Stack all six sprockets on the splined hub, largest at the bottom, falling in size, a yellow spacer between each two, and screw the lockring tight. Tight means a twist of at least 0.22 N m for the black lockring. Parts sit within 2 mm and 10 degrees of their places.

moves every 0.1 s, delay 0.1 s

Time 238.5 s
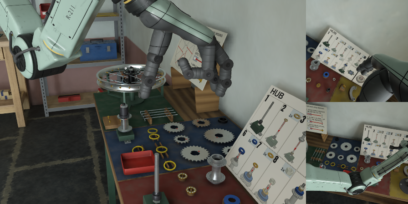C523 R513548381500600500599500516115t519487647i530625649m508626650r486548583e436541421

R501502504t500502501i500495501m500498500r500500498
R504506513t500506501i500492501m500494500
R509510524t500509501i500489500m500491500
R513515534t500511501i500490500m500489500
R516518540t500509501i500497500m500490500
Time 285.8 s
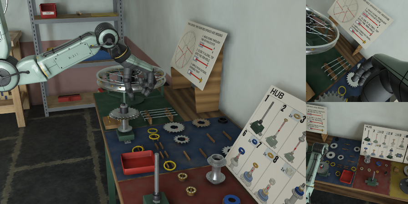C523 R487602520499600502589500546038t520528649i531584650m508585650r487549579e383569479

R513507506499530499500t501511498i499495499m500495498r500500498
R513510506499531499500t500502500i499500500m500499500r500500501
R513515506499531499500t500504499i500497499m500497499r500499500
R513521505499530500500t499496501i501502501m500502501r500500501
R513531505499528500500
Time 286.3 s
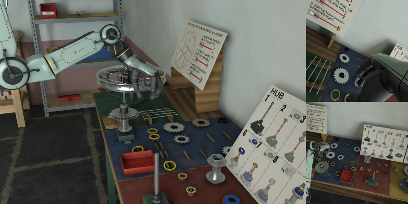C523 R494606523501600500599499489029t520533648i530580649m508581649r487548579e389569482

R511539505499526500500
R507542503499519500500t500499500
R504539502499511500500
R502531501500505500500
R501522500500502500500
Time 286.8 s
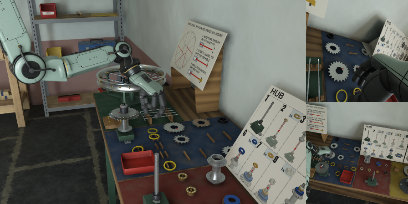C523 R499627525500600499587499451033t520530649i531582650m508582650r487549580e399567490

R499513499
hold
R500500500
hold
R500500500
R500505500
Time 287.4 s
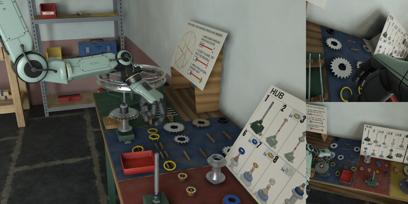C523 R499633525500600498586499449033t520530649i531582650m508582650r487549580e400567490

R500510501
R500512501
R500512501500500499500
R500511500
R500510500
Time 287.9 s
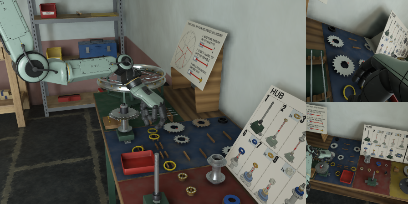C523 R499638526500600498586499449033t520530649i531582650m508582650r487549580e400567491

R500508500
R500505500
R500503500
R500503500
hold
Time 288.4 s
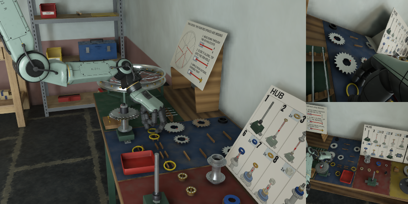C523 R499642525501600498586499449033t520530649i531582650m508582650r487549580e401566491

hold
Rt500501500i500497500m500498500
Rt500505500i500493500m500495500
Rm500495500
Ri499493500m500495500
Rt500505500i499493499m500495500
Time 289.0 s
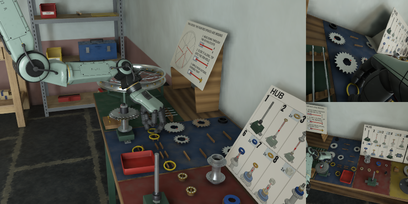C523 R499642526501600499586499449026t519532649i531577651m508578650r487549580e401566491

Rt500505500i499492499m500499500
R500501500t500505500i500492499
Rt500505500i500499500
Rt500502500
Rt500504499i499496499m500497499
